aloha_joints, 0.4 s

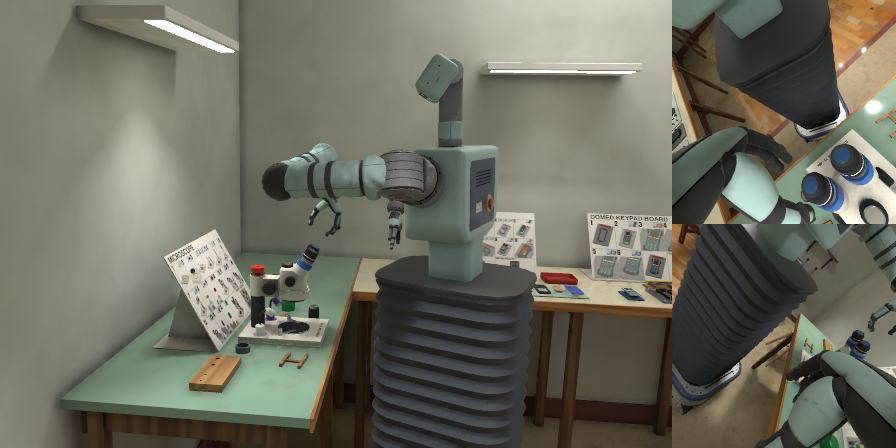R joints 2 74 -8 109 138 -98 -52, 304 -353 222, 0 -1 -100, -17 99 -1, 59, tips 12 -10 103, 12 88 104, 5 37 62. L joints 82 30 -63 101 130 -117 -26, 387 15 328, 44 22 -87, 77 41 50, 46, tips 12 -10 105, 20 -68 105, 5 -69 106. Torso joints 335. Base. Camera -459 1432 631, 48 -86 -17, -87 -49 2
[1.425, 0.516, -1.105, 1.771, 2.277, -2.040, -0.456, 0.57, 0.012, -0.010, 0.105, 0.020, -0.068, 0.105, 0.005, -0.069, 0.106, 0.043, 1.290, -0.139, 1.910, 2.412, -1.704, -0.905, 0.74, 0.012, -0.010, 0.103, 0.012, 0.088, 0.104, 0.005, 0.037, 0.062, 0.335, 0.000, 0.000, 0.000]

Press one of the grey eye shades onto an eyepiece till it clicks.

[1.423, 0.514, -1.104, 1.764, 2.276, -2.041, -0.461, 0.58, 0.012, -0.009, 0.105, 0.020, -0.068, 0.105, 0.005, -0.069, 0.106, 0.051, 1.287, -0.145, 1.904, 2.412, -1.707, -0.904, 0.74, 0.012, -0.010, 0.103, 0.012, 0.088, 0.104, 0.005, 0.038, 0.063, 0.335, 0.015, -0.059, 0.159]
